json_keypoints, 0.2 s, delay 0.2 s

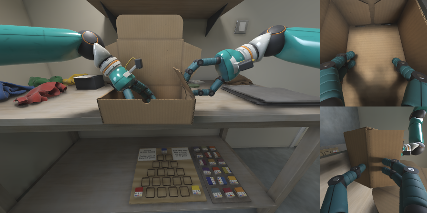R 522 -113 893, 2 87 -50, 2 50 87, 37, tips 0 -27 145, 12 27 146, -12 26 146. L 530 24 822, -2 -65 -76, -99 12 -7, 86, tips 0 52 145, 12 -51 147, -12 -51 146. Base. Camera 190 -3 964, 92 -3 -39, -4 -100 0
{"right": {"points": [520.2, -217.4, 952.9, 521.8, -127.4, 868.5, 522.7, -99.2, 917.9], "thumb": [0.0, -27.5, 145.0], "index": [11.5, 26.9, 146.3], "middle": [-11.5, 26.1, 146.0]}, "left": {"points": [532.4, 101.4, 913.2, 476.9, 30.4, 817.8, 582.2, 17.2, 825.7], "thumb": [0.0, 52.4, 144.7], "index": [11.5, -51.2, 146.7], "middle": [-11.5, -51.0, 146.5]}, "base": [0.0, 0.0, 0.000]}

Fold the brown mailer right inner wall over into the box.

{"right": {"points": [522.8, -180.1, 978.1, 522.8, -124.5, 867.8, 523.9, -79.9, 905.9], "thumb": [0.0, -27.7, 145.0], "index": [11.5, 27.5, 146.4], "middle": [-11.5, 29.1, 147.0]}, "left": {"points": [531.7, 100.8, 905.3, 476.2, 30.6, 809.3, 580.9, 17.2, 817.0], "thumb": [0.0, 51.4, 145.7], "index": [11.5, -51.3, 146.6], "middle": [-11.5, -51.7, 146.9]}, "base": [0.1, 0.0, 0.000]}
